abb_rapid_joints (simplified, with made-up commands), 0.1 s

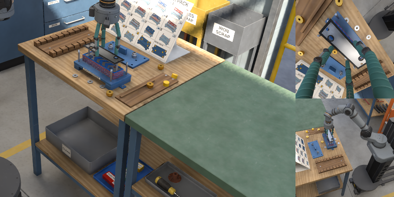R joints 37 1 39 91 -16 58 -144, 507 -349 979, 0 0 -100, -100 0 0, 78. Torso joints 818. Base. Camera -559 -1476 1812, 64 52 -57, 68 -73 10
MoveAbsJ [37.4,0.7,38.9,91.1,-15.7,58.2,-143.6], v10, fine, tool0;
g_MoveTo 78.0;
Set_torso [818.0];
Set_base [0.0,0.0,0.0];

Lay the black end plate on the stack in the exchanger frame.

MoveAbsJ [37.2,0.8,39.5,91.9,-15.3,56.5,-143.0], v40, fine, tool0;
g_MoveTo 68.4;
